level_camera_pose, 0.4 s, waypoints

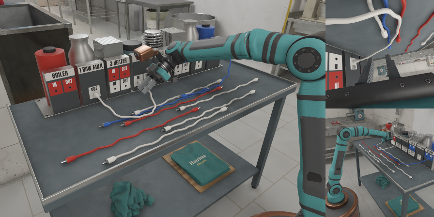R -80 465 949, -68 61 -42, 53 1 -85, 28. Camera 568, 1 51 86, 100 -2 0
R480616487432561458553501415028

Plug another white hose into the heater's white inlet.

R478622482448562441576500435028
